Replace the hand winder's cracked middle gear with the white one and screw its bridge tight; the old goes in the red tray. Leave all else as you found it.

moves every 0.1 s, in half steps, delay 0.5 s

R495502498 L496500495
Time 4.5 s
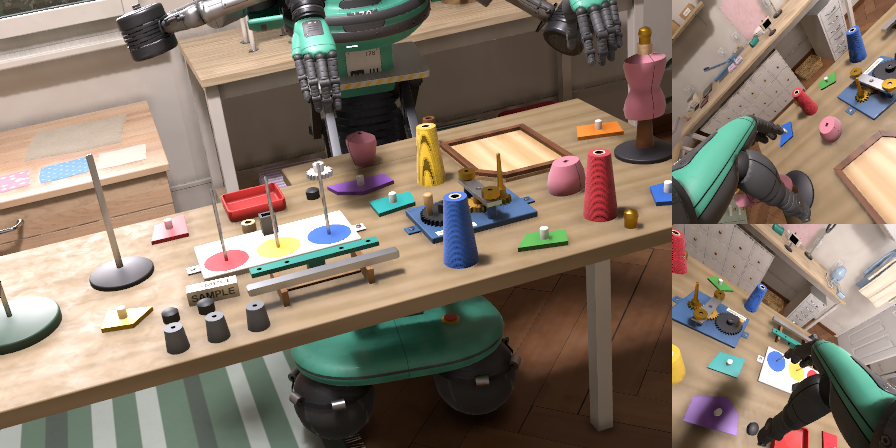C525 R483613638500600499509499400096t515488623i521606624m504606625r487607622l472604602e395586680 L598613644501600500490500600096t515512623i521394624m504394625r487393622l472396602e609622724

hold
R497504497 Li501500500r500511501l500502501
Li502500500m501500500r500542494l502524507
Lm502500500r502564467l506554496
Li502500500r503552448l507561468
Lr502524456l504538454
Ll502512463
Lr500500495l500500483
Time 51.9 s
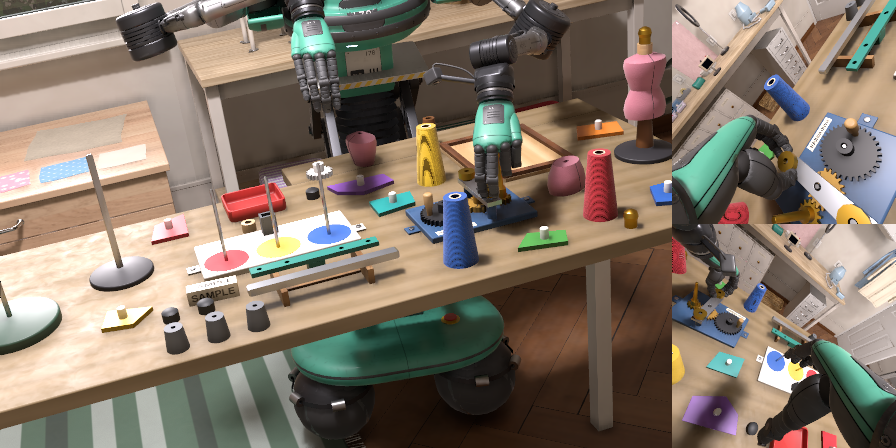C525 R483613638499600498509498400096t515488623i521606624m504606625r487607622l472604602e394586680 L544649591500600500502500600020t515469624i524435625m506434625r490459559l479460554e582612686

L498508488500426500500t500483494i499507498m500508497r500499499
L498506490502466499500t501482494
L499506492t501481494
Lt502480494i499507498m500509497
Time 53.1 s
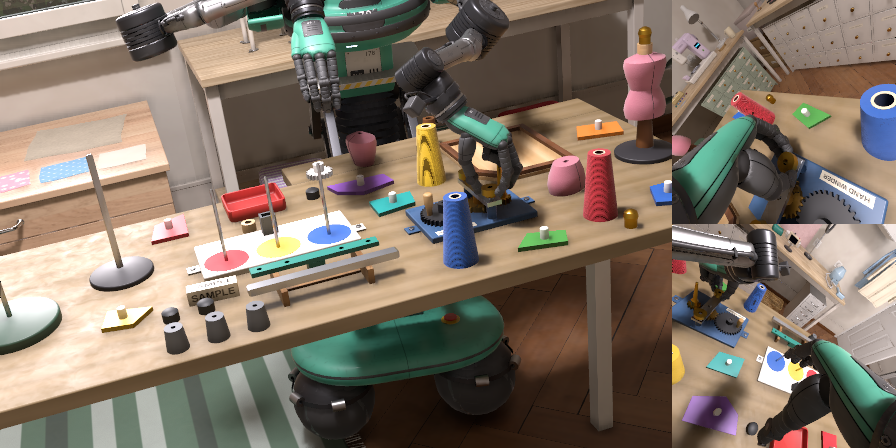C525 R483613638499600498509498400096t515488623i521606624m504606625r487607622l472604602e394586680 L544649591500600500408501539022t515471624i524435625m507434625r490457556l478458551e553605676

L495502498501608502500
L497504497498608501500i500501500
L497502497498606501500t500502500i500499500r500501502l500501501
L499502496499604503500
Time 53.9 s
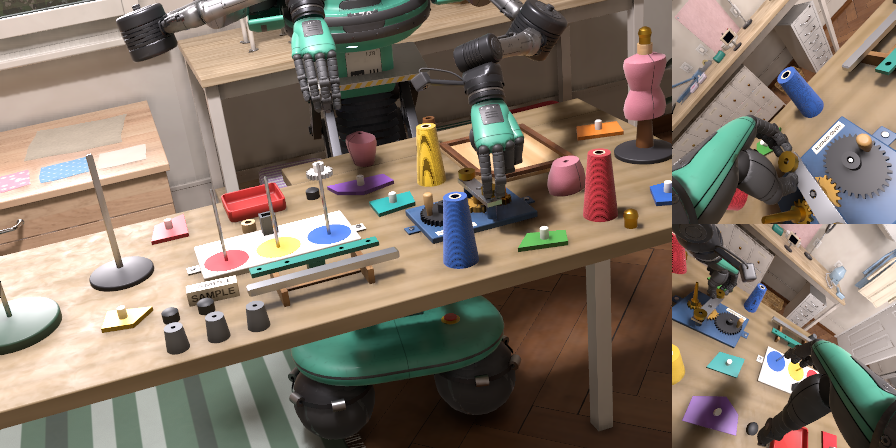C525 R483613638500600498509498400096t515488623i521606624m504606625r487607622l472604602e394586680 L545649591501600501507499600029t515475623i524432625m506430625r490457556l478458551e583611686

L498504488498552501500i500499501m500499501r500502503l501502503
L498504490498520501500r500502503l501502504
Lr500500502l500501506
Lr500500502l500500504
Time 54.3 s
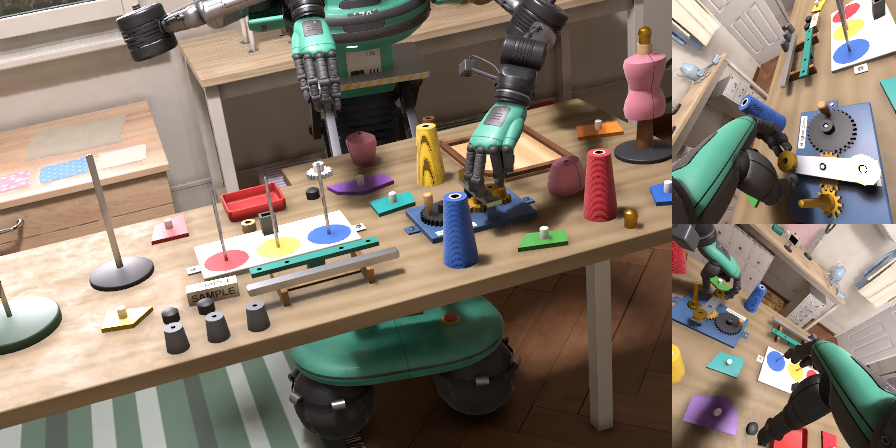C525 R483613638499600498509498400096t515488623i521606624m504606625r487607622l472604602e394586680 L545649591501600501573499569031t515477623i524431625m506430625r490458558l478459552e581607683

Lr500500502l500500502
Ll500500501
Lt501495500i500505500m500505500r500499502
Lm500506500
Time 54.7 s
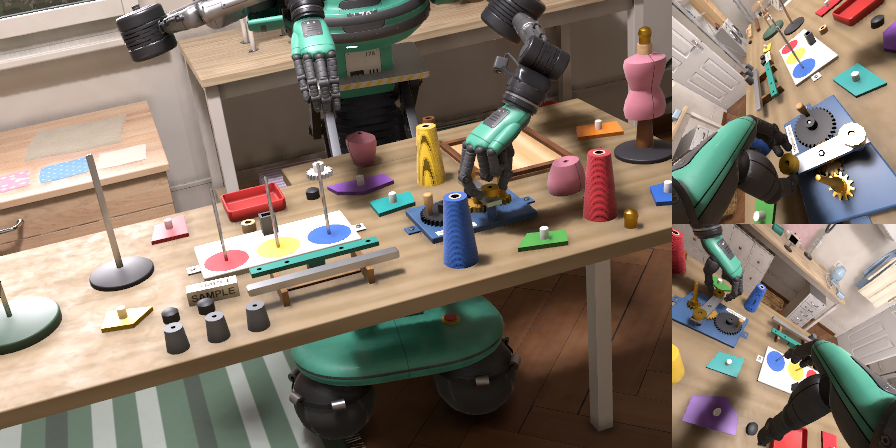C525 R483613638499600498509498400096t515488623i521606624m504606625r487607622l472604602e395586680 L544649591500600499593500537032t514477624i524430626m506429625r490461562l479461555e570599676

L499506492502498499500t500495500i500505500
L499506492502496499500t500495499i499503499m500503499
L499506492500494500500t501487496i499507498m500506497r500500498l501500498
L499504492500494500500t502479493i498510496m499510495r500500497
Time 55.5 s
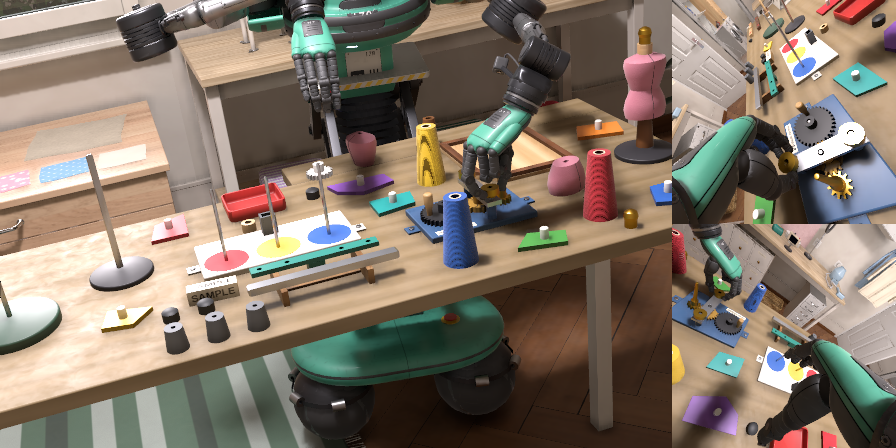C525 R483613638499600498509498400096t515488623i521606624m504606625r487607622l472604602e394586680 L545649591500600500592500538024t515473625i524434626m506434626r490460566l478461559e570599677

L497502499501404502500t503474490i498514495m500514494r499500497l500500498
L497502497501400502500i498515495l500499498
L496502495500396500500t502476491i498514495m500514494r500499497l500499498
L496502495502390499500t502477492i498513496m500513495l500499498
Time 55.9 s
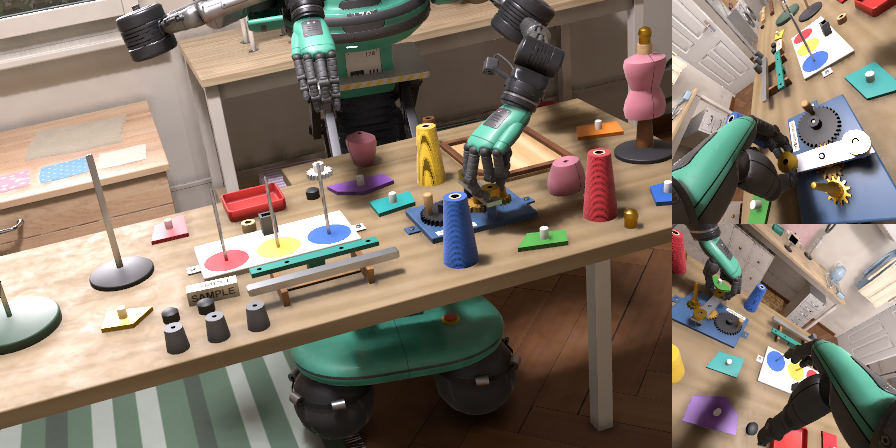C525 R483613638500600498509498400096t515488623i521606624m504606625r487607622l472604602e394586680 L545649591501600500583499555021t515471624i524435625m506434625r491460563l479460556e577605680

L498502494502388499500t502479493i498512497m500512496r500499498l500499498
L498502494500386500500t502481494i498511497m499511496
L497504492502384499500t501482494i498510497m499510496r499499499l500499499
L497504491502392499500t501485495i499508497m500508497
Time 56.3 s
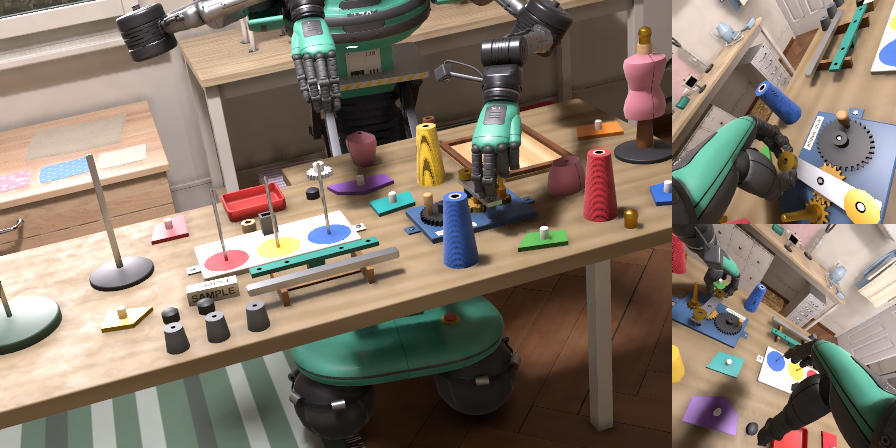C525 R483613638499600498509499400096t515488623i521606624m504606625r487607622l472604602e394586680 L545649591500600500528500596020t515470624i524435625m506434625r490460559l479460554e585611687

L496504489502408499500t500486496i499507498m500506498r500498499
L495506485500420500500t501485496
L493504486500440500500t502479493i498509497m500509496e450448484
L495502487500470500500t503477492i498510497m500510496e495472493
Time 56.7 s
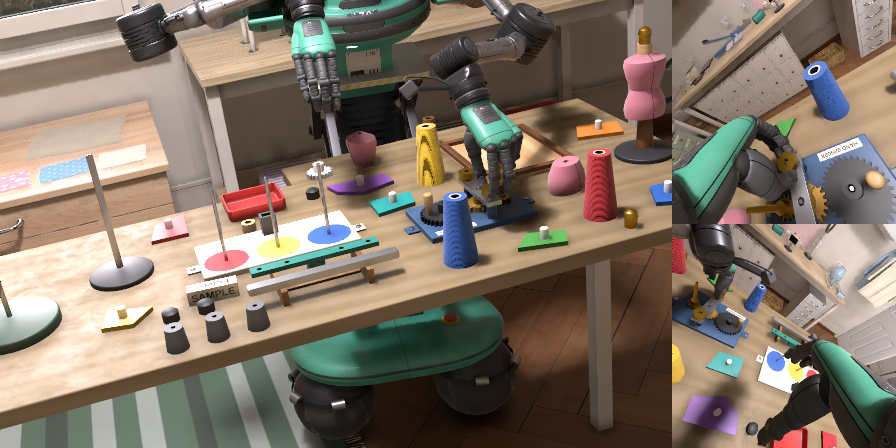C525 R483613638499600498509498400096t515488623i521606624m504606625r487607622l472604602e395586680 L544649591500600500449500586021t515471624i524435625m506434625r490459557l478458552e573612682

L495498487t503477492i498512496m500512495e533502498
L495496487t503476491i498513496m499513495e546512498
L496492484t502475491e548512497
L495492485
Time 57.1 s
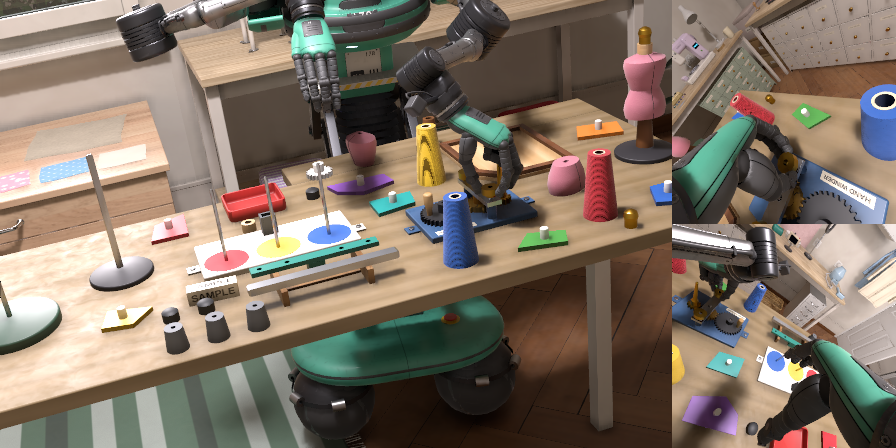C525 R483613638499600498509498400096t515488623i521606624m504606625r487607622l472604602e395586680 L544649591500600500405500532021t514472624i524436625m506435625r490457556l478458551e549602675

L495494485t502476492
L495494485t502478493i499511497m500511496
Lt502479493
Lt501482495i499509498m500509497
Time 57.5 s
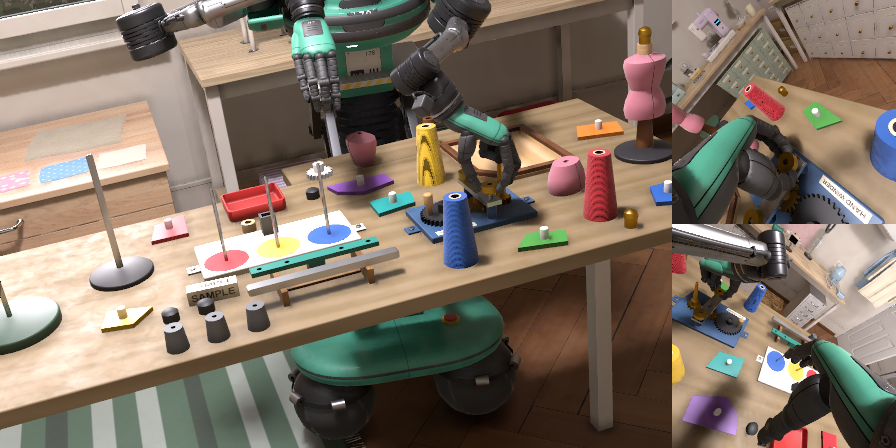C525 R483613638499600498509498400096t515488623i521606624m504606625r487607622l472604602e394586680 L544647591500600499402500519021t515471624i523436625m506435625r490457556l478458551e544596674

Lt501484496i499508498m500508498
L495504485t501486496i499507498m500507498
Lt501489497i499506498m500506498
L495498487t500492498i499504499m500504498
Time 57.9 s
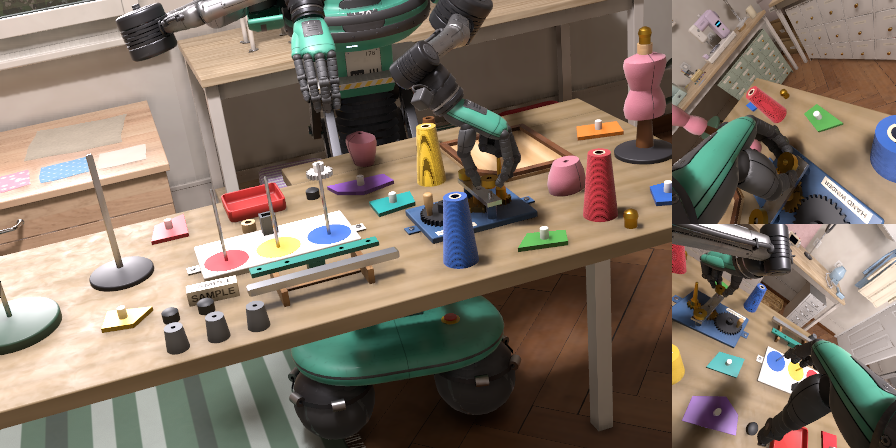C525 R483613638499600498509498400096t515488623i521606624m504606625r487607622l472604602e394586680 L544644591500600499402500519021t515471624i523436625m506435625r490457556l478458551e545595674

L495486487t500494498i499503499
L502482489502508499500t501491498i499504499m500505498
L513490495502520499500t501488497i499506498m500506498
L529502504502534499500t502482495i499509498m500509497
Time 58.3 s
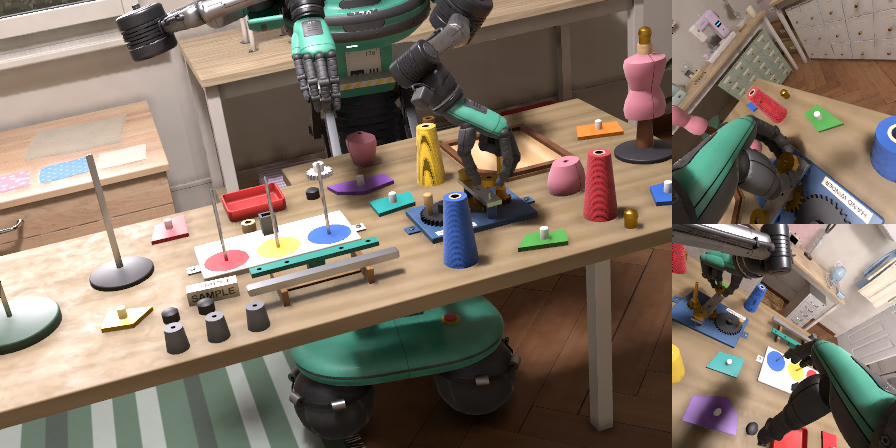C525 R483613638499600498509498400096t515488623i521606624m504606625r487607622l472604602e394586680 L544644591500600499402500519021t515471624i524436625m506434626r490457556l478458551e545595674

L545508511500550500500t502478493i499510497m500510496
L553510517500560500500m500511496
L552510519500566500500t502480494m500510496e655536563
L551508517500568500500t502482495i498509498m500509497
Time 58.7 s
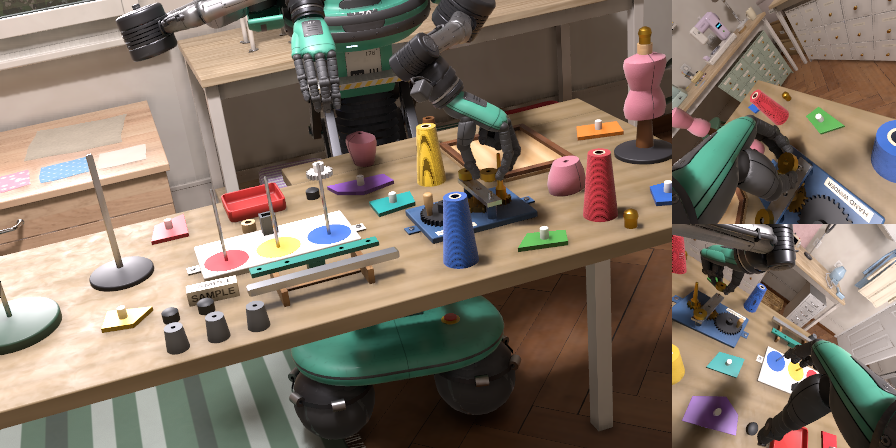C525 R483613638499600498509498400096t515488623i521606624m504606625r487607622l472604602e394586680 L545641591500600499402500521022t514472624i524435625m506434625r490457556l478458551e547595674

L551508517500566500500t502483495i498508498
L546510515501560502500t501485496i498507498m499508498
L538512512501550502500t501488497i499506498m499506498
L527522505500536500500t501490497i499505498m500505498
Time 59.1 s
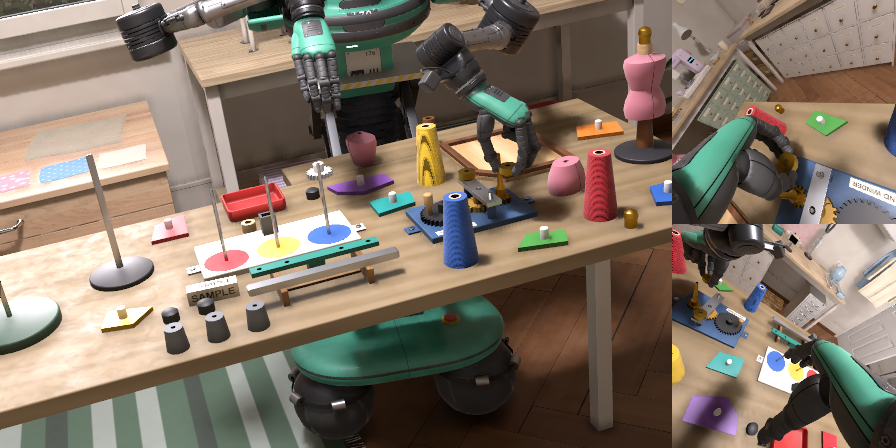C525 R483613638499600498509498400096t515488623i521606624m504606625r487607622l472604602e394586680 L554642594501600500415500553021t515471624i524436625m506435625r490457556l478458551e570605679

L513542500500520500500t501492498i499504499m500504498
L503560497t501493498
L501566496t501489497i499505498m500506498
L499560496t501484496i499508498m500508498e523510528
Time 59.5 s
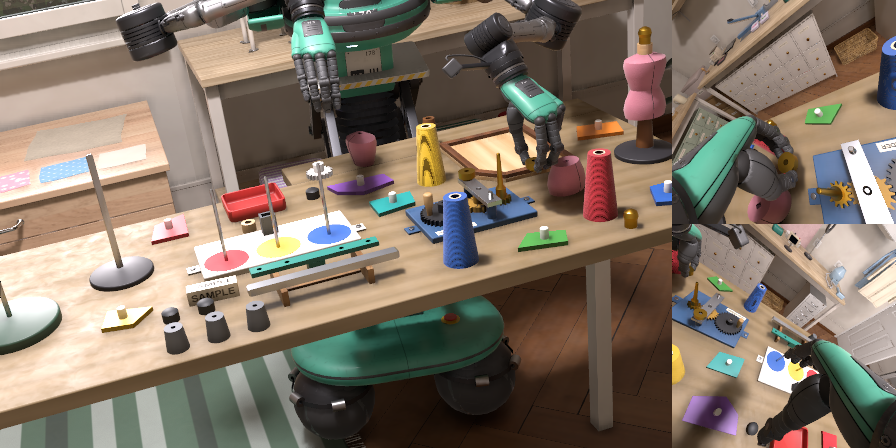C525 R483613638500600498509498400096t515488623i521606624m504606625r487607622l472604602e394586680 L566644599501600500449500586021t515471624i524436626m506435626r490457556l478458551e592608691

L497546497t501482495i499509497m500509497
L499530496t502479494i499510497m500510496
L497520497t502482494i499509497
L498512494t501484496i498508498m500508497
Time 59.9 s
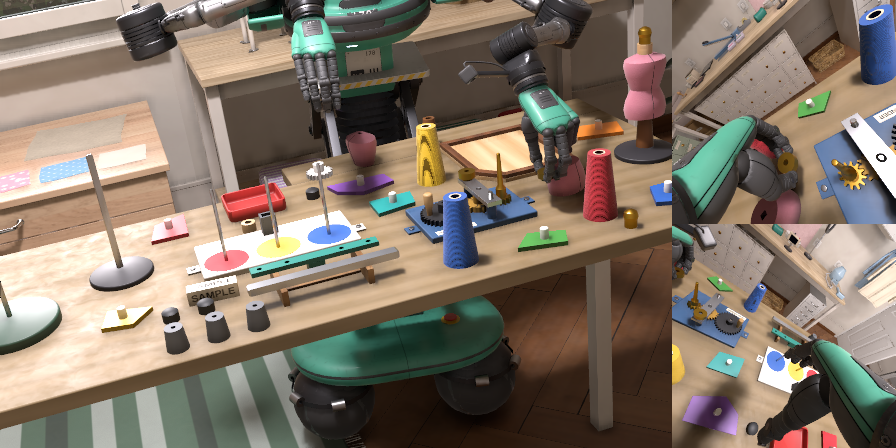C525 R483613638499600498509498400096t515488623i521606624m504606625r487607622l472604602e394586680 L570651600501600500465500594022t515472624i524435626m506434625r490457556l478458551e597611696

Lt501486496i498507498m499507497
L499506496t501487497i499506499m499506498
Lt501489497i499505499
Lm500505498
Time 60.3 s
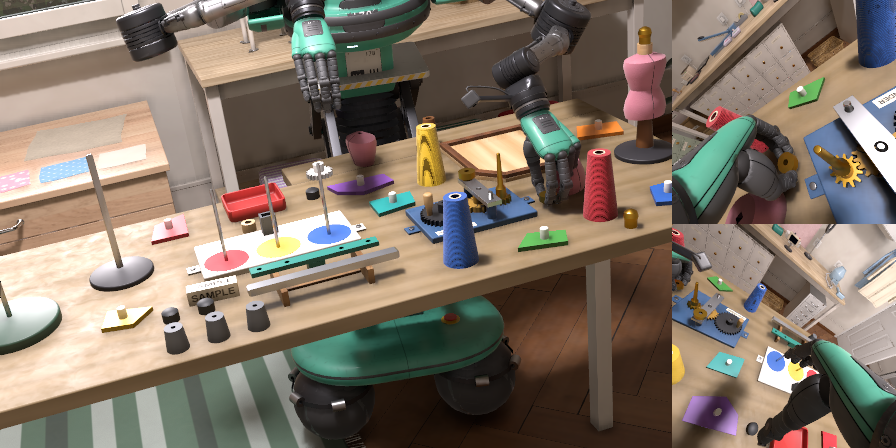C525 R483613638499600498509498400096t515488623i521606624m504606625r487607622l472604602e394586680 L570661601501600500465500594021t515471624i524436625m506435626r490457556l478458551e597613697

Lt501491498i499504499
Lt500492498m500504499
hold
Lt500493498i500503499m500503499
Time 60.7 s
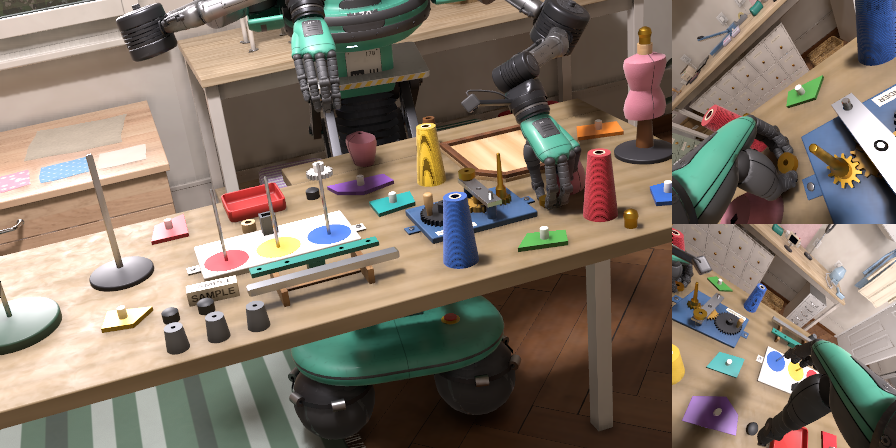C525 R483613638499600498509498400096t515488623i521606624m504606625r487607622l472604602e394586680 L570662600501600500465500594021t515472624i524436625m506435625r490457556l478458551e596614697

Lt500497500i500501500m500501500
Lt501500500i500499500m500500499
Lt500501500i500499500m500499500
Lt500502500i500498500m500498500
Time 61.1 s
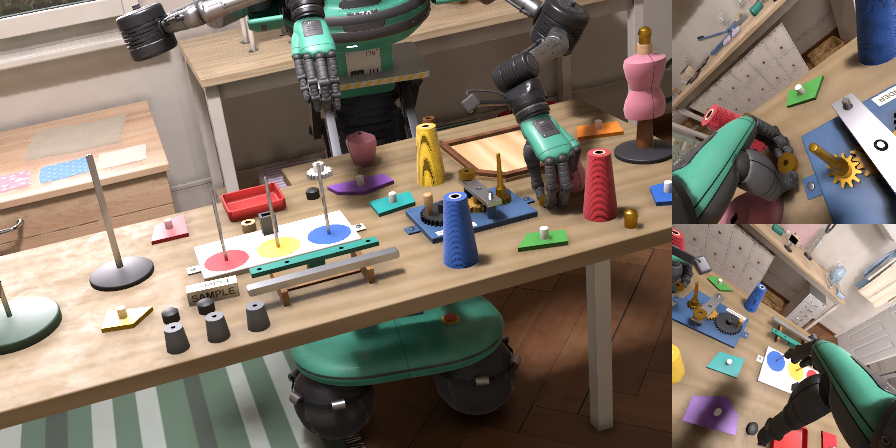C525 R483613638499600498509498400096t515488623i521606624m504606625r487607622l472604602e394586680 L570662600501600500465500594022t515472624i524436626m506435626r490457556l478458551e596614697

Lt500502500i500497500m500497500
Lt500505500i500494500m500495500r500501501l500500501
Lt500504500r500502504l501502503
Lr500501503l501503504
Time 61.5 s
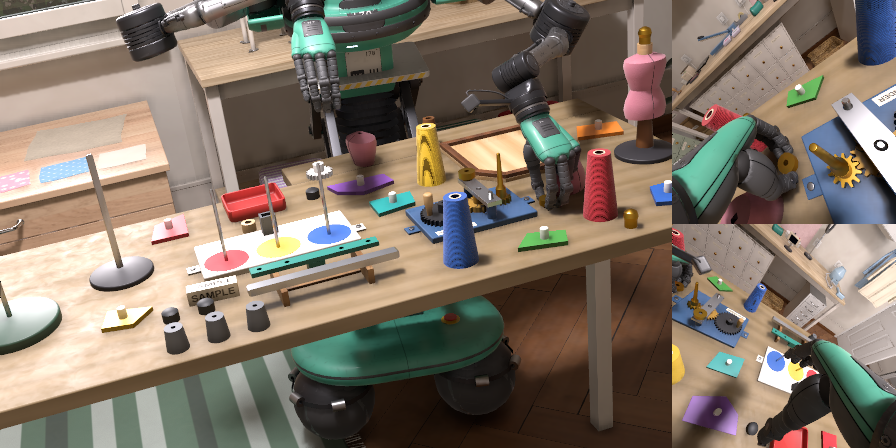C525 R483613638499600498509498400096t515488623i521606624m504606625r487607622l472604602e394586680 L570662600501600500465500594024t515473625i524435626m506434625r490457556l478458551e596614697

Lr500501506l500501504
Lr500501505l500501502
L499502496r500500504l500500502
L499500496r500500502l500500502
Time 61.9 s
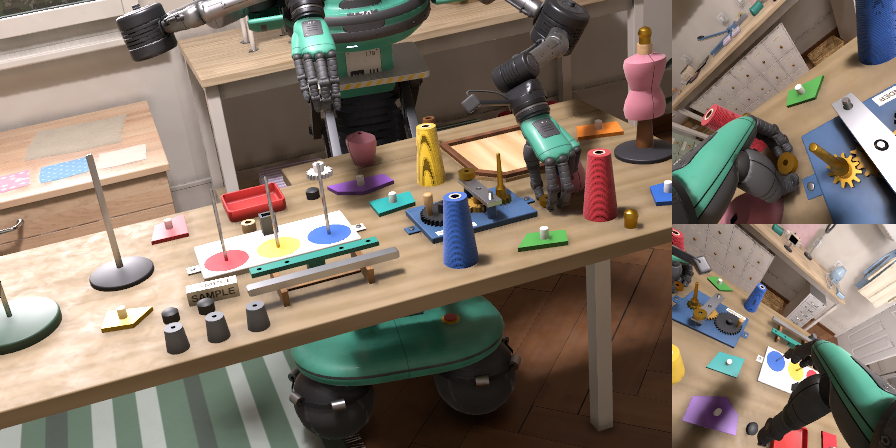C525 R483613638499600498509498400096t515488623i521606624m504606625r487607622l472604602e394586680 L570662600501600500465500594032t515477625i524430626m506430626r490458556l478458552e596614697

L499488496r500500502l500500502
L499472496
L499448496l501500501
L497428497500502500500r500500501l501500501
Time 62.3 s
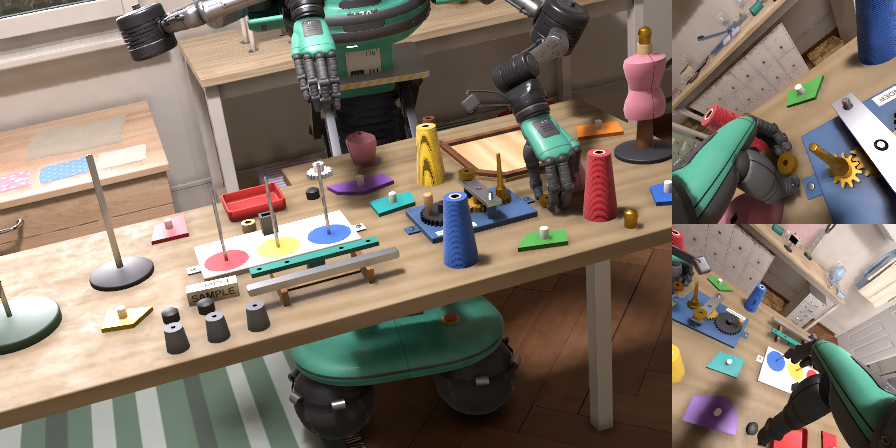C525 R483613638499600498509498400096t515488623i521606624m504606625r487607622l472604602e394586680 L570662600501600500465500594035t515479625i524428626m506428626r490459563l478460556e596614697

L495416498500506500500
L493414498500512500500
L486432503502530499500l500501501
L479456506502548499500
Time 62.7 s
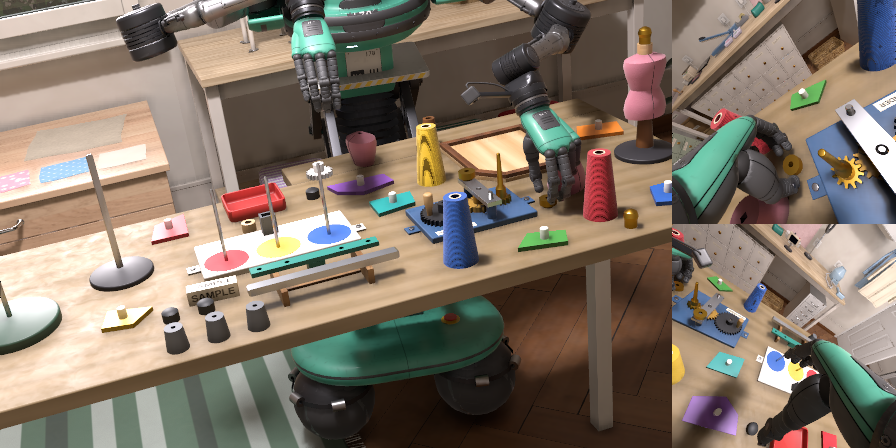C525 R483613638499600498509498400096t515488623i521606624m504606625r487607622l472604602e394586680 L570657600500600500465500594035t515479625i524428626m506428626r490459565l478460558e597613697

L470478507500560500500e543482535
L469494509501564502500
L469502509501566502500
L471504508500568500500
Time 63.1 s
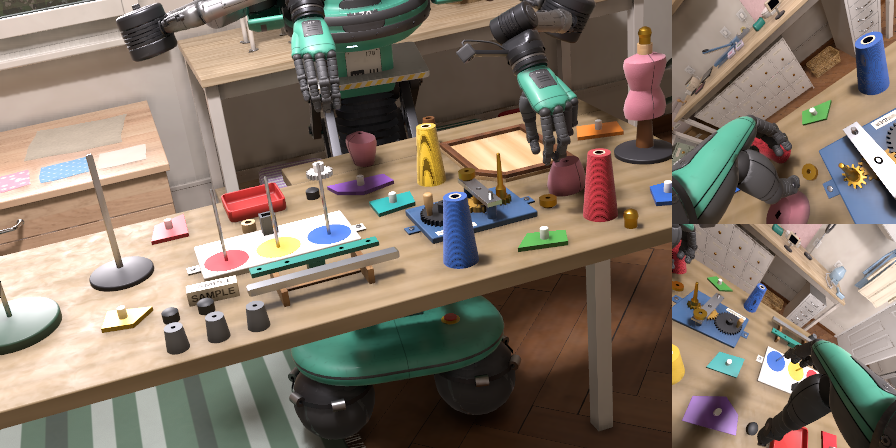C525 R483613638499600498509498400096t515488623i521606624m504606625r487607622l472604602e394586680 L568637601501600500476500597035t515479625i524428626m506428626r490459566l479461559e599606695

L471504508500568500500
L469504509501568502500
L469504509501566502500
L469504507500566500500
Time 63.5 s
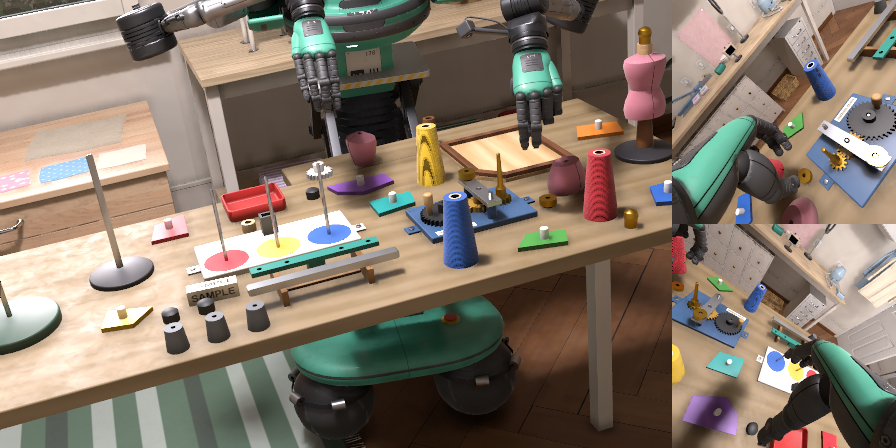C525 R483613638499600498509498400096t515488623i521606624m504606625r487607622l472604602e394586680 L563634603501600500516500599035t515479625i524428626m506428626r490459566l479461560e602604697

L469504507500568500500
L469504509500568500500
L469504509500568500500
L470504507500568500500
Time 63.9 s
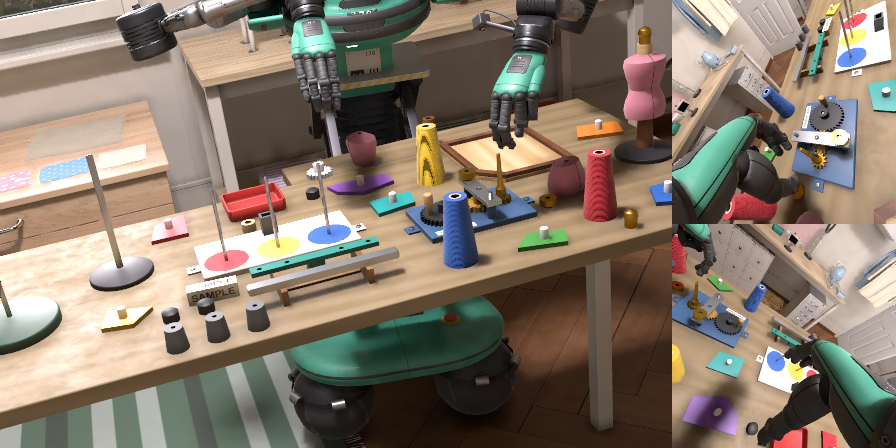C525 R483613638499600498509498400096t515488623i521606624m504606625r487607622l472604602e394586680 L557634606500600500562500579035t515479625i524428626m506428626r490459566l479461560e601604696

L470504507500566500500
L469504507500566500500
L469504507499568498500
L470504505499568498500
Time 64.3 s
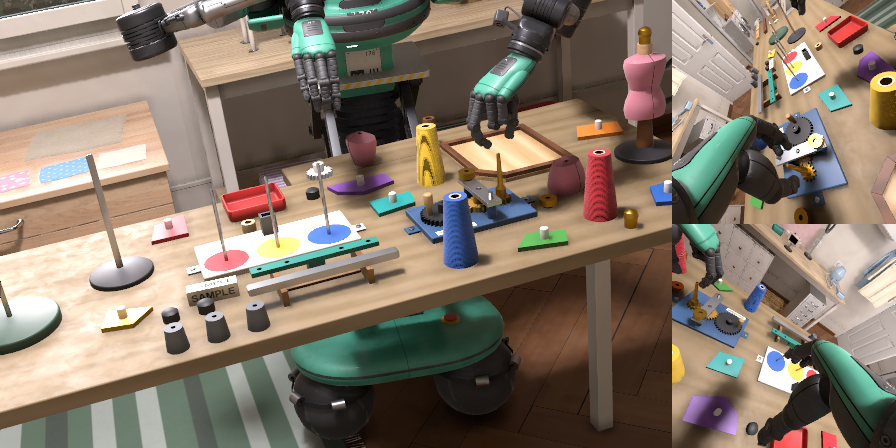C525 R483613638499600498509498400096t515488623i521606624m504606625r487607622l472604602e394586680 L550634609500600500594500533035t515479625i524428626m506428626r490459566l479461560e593603689

L471506502500562500500
L474512499500554500500
L482528496500536500500
L489542493502518499500
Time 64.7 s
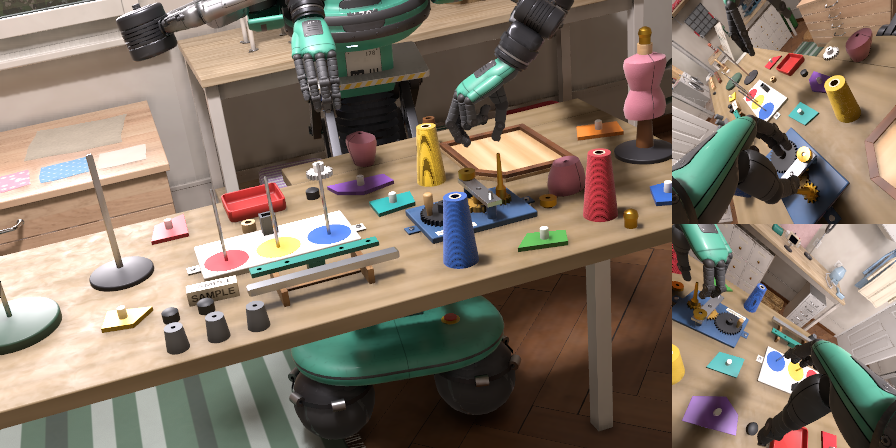C525 R483613638499600498509498400096t515488623i521606624m504606625r487607622l472604602e394586680 L544634612500600500599500490035t515479625i524428626m506428626r490459566l479461560e585600683

L497542491
L498532490500502500500
L498520490
hold
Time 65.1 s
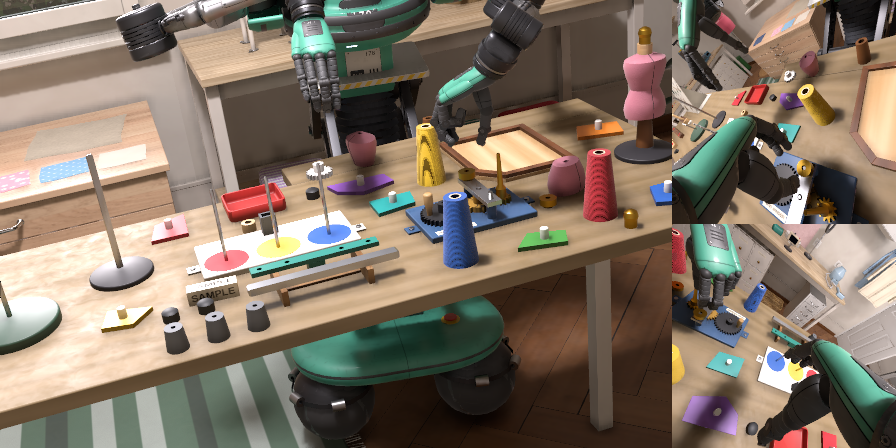C525 R483613638499600498509498400096t515488623i521606624m504606625r487607622l472604602e394586680 L539635614500600499586500449035t515479625i524428626m506428626r490459566l479461560e571594676

hold
L500518487
L499530485
L499534485
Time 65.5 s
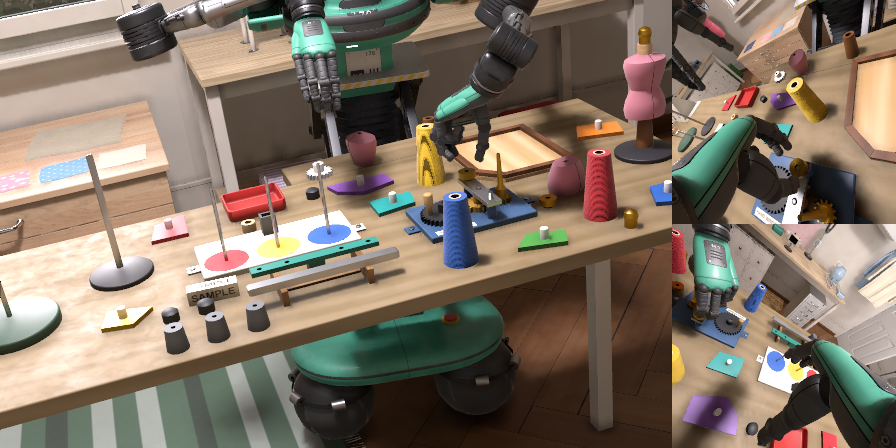C525 R483613638499600498509498400096t515488623i521606624m504606625r487607622l472604602e394586680 L538642614500600500583500445035t515479625i524428626m506428626r490459566l479461560e566595675

L498530488
L498526488
L498520488
L498514488
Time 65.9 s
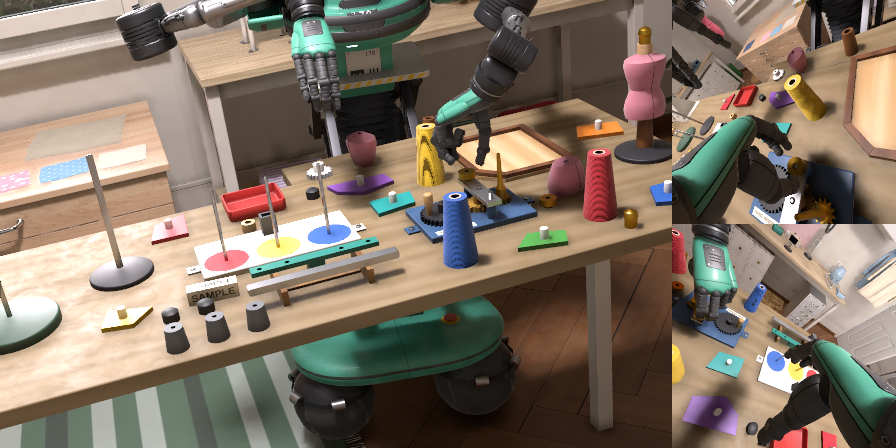C525 R483613638499600498509498400096t515488623i521606624m504606625r487607622l472604602e394586680 L538644614500600500583500445035t515479625i524428626m506428626r490459566l479461560e566596675

hold
hold
hold
L498504490500498500500t500494500i500506500m500506500
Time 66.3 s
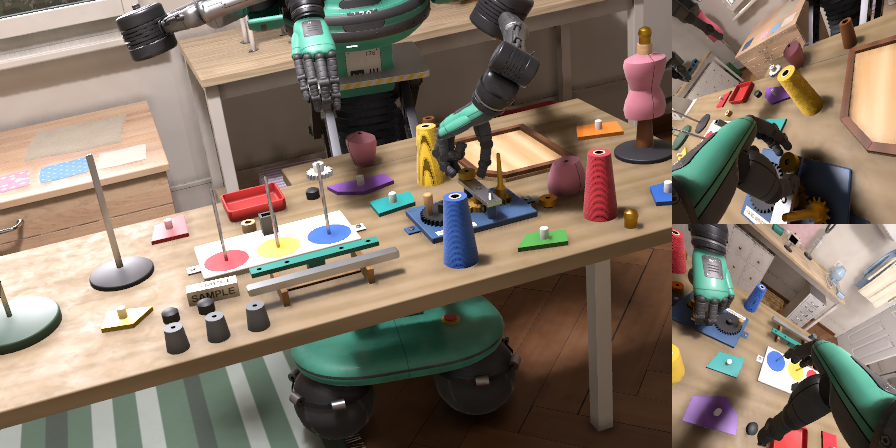C525 R483613638499600498509498400096t515488623i521606624m504606625r487607622l472604602e394586680 L538650614500600500583500445035t515479625i524428626m506428626r490459566l479461560e564597675

hold
L498504488500496500500i500506500m500506500
L496504489500496500500t500496499i499503499m500502499
L497504491500494500500t501484495i498509497m500508496r500500498l500499498
L498504490500490500500t503471489i498515495m500514494r500500497l501500497e555514516
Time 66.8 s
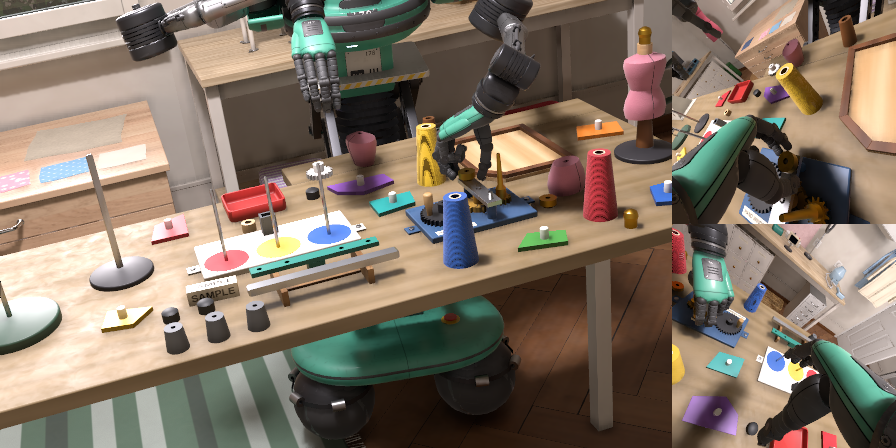C525 R483613638499600498509498400096t515488623i521606624m504606625r487607622l472604602e394586680 L538650614500600500583500445035t515479625i524428626m506428626r490459566l479461560e563597675

L499502492503482501500t505464484i498518493m499517492l501500497e566520523
L498502494503470501500t505463483i497520493m499518492r500500497l501499497e577530531
L499502496500450500500i496520493m499518492r500500497l501500497
L499500498500432500500t506466485i497519493m500516493l500500498
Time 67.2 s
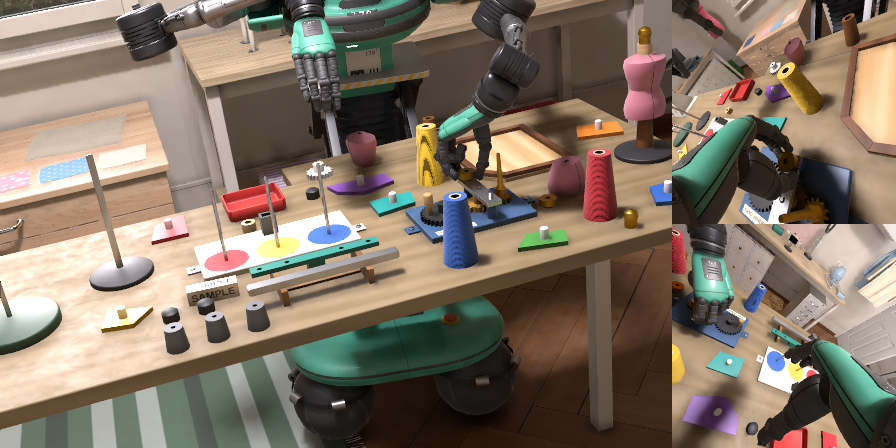C525 R483613638499600498509498400096t515488623i521606624m504606625r487607622l472604602e394586680 L538650614500600499585499447025t515473625i524434626m506434626r490459566l479461560e565598676

L499500498500410500500t505473490i498515495m500513495r500500497l500500498
L499502496500392500500t504481494i499511497m500509497l500500498
L497502499501388502500t504484495i498509497m499508497r499500497l500499498
L497502499501390502500t503488497i498507498m499506498r499499497l500499498
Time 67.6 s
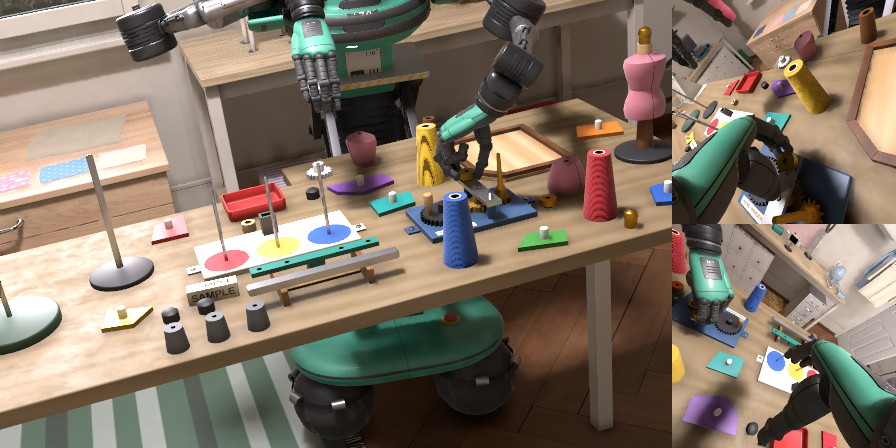C525 R483613638499600499509499400096t515488623i521606624m504606625r487607622l472604602e394587680 L538651614500600500591500459020t514470623i524435625m506436624r490460563l479461556e572601678

L497502499500392500500t503490498i499506499m500505499
L497502497500394500500t503488497i499508498m500506498l500499499
L497502497500392500500t503486496i499510497m500507497r500499499e515522531
L497504497500386500500t503487496i498509497m500507497r500498499l500499499
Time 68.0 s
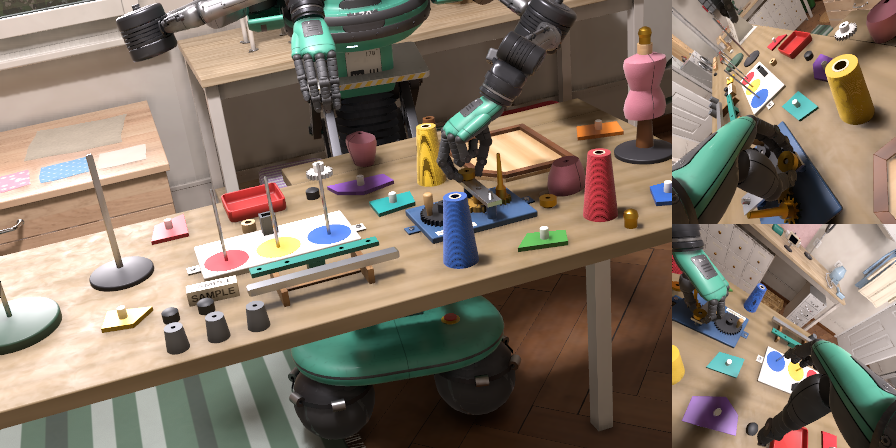C525 R483613638500600498509499400096t515488623i521606624m504606625r487607622l472604602e394586680 L538651614501600500598499522020t514471624i524435625m506435625r491460559l479460553e589610689

L496504495500382500500t502488497i498508498
L498502494499380498500t503486496i498509498
L498502494501380497500t503481494i498512497m500509497
L497504492501382497500t503480494e429508469
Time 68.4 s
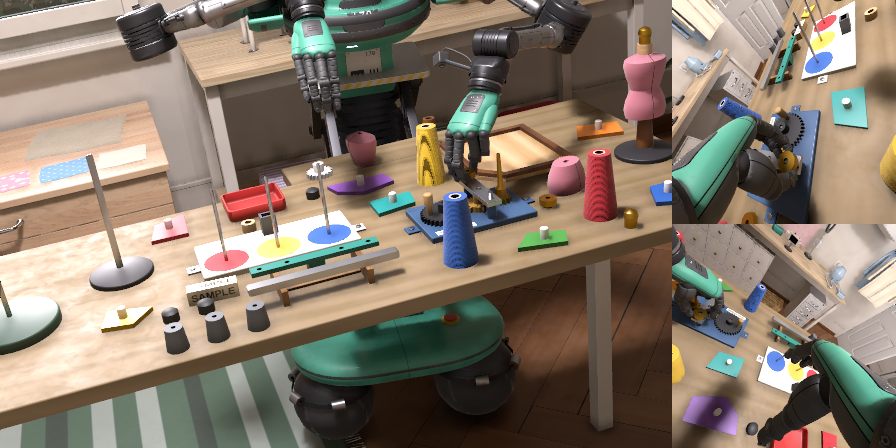C525 R483613638499600498509499400096t515488623i521606624m504606625r487607622l472604602e394586680 L538650614501600501553499585022t515471624i524434626m506434625r490459557l478459551e597614698

L497504492501400497500t502481494e439500473
L498502494501428497500t503482495i499510497m500507498e462498484
L495504493502450499500t503484495i499508497m500506498e499470479
L495504493502456499500t503487496i499507498m500505498e529428468
